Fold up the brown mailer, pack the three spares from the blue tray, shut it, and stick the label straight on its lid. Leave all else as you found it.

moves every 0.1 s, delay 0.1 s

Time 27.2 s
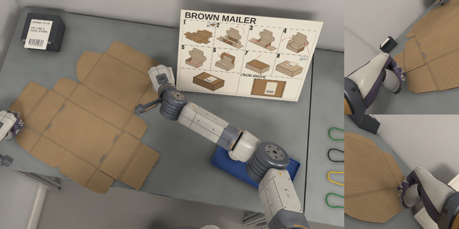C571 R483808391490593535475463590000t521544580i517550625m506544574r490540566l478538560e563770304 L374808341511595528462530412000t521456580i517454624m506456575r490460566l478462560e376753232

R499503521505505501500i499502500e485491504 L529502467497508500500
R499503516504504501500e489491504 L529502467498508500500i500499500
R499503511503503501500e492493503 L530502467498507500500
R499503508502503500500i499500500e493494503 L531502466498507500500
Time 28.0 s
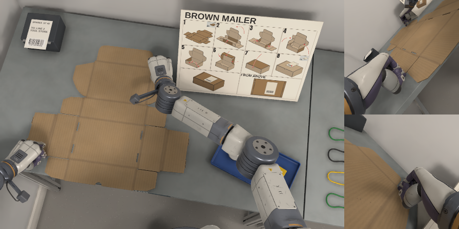C571 R482808398492591541481458589000t521544580i517550625m506544574r490540566l478538560e557764307 L396808316514597522447526419000t521456580i518454624m506456575r490460566l478462560e378750209

R496502499i499502501e500494503 L530501468498505500500i499497501e522526468
R496502497500498500500i500499500e501495503 L530501468499505500500i499497501e526528468
R496502496500498500500i500496499e502495502 L528501472500504500500e525524472
R496501496500498500500i500496499e502495502 L522501478499503500500e518513479
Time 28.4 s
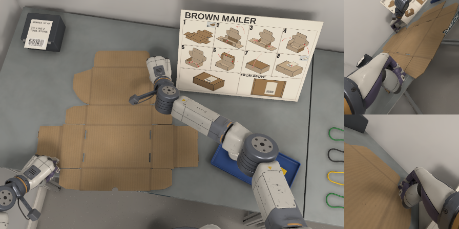C571 R481809397491590542479457588000t521544580i516554626m506544574r490540566l478538560e558762308 L407808304514597520442525423000t521456580i517451625m506456575r490460566l478462560e387760197

R498499497i501495498e503495503 L514500485e511506486
R501496500499499500500i501494498 L504496490e508505491
R504485503 L498485494i500501500e508508494
R505469504i501493498 L496469495e506506497
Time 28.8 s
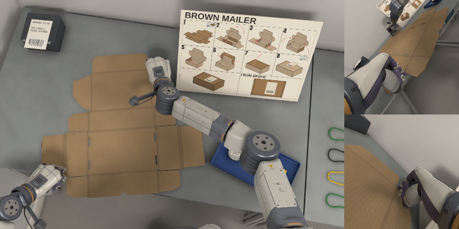C571 R481805397490591541478458588000t521544580i517547624m506544574r490540566l478538560e560760309 L410804299515597519440524423000t521456580i517451625m506456575r490460566l478462560e391763192

R505467503i500498500 L497468496e505506498
R503480501i500501501 L498481497
hold
hold
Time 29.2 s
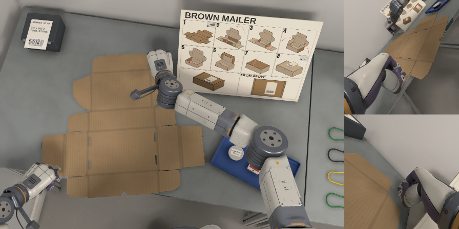C571 R482798398490591541478458588000t521544580i518547624m506544574r490540566l478538560e563756311 L409798298515597519440524423000t521456580i517452625m506456575r490460566l478462560e393764191

hold
hold
R500496499e500497500 L500497500e500497500
R500491500e500491500 L500491500e500491500
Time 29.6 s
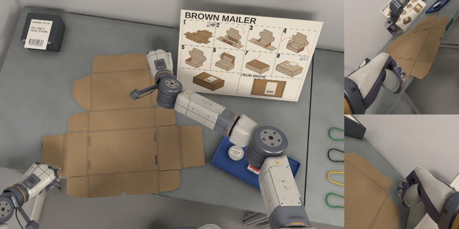C571 R482797398490591541478458588000t521544580i518547624m506544574r490540566l478538560e563755311 L409797298515597519440524423000t521456580i517452625m506456575r490460566l478462560e393764192

R500483500e500483500 L500483501e500483500
R500477500e500478500 L500477500e500478500
R500472500e501475501 L500472500e499475500
R500472500e501476501 L500472500e499476500
